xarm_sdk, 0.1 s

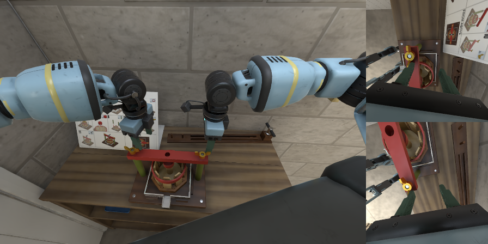R 408 -190 224, -1 1 -100, 94 -33 -2, 62. L 481 26 225, -1 1 -100, 83 -56 -1, 62. Base. Head -16 45. Camera 145 -23 618, 68 -19 -71, -27 -96 0
right.set_servo_cartesian([408.1, -190.1, 224.0, -179.0, -0.5, 70.6])
right.set_gripper_position(476)
left.set_servo_cartesian([481.0, 25.7, 224.5, -179.3, -0.4, 55.8])
left.set_gripper_position(476)
base.move(0.0, 0.0, 0.0)
head.move(-15.9, 45.0)

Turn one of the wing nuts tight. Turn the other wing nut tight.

right.set_servo_cartesian([384.2, -179.2, 224.0, -179.0, 0.1, 70.1])
right.set_gripper_position(477)
left.set_servo_cartesian([460.8, 42.2, 224.6, -179.3, -0.3, 55.9])
left.set_gripper_position(477)
base.move(-0.1, 0.0, 0.0)
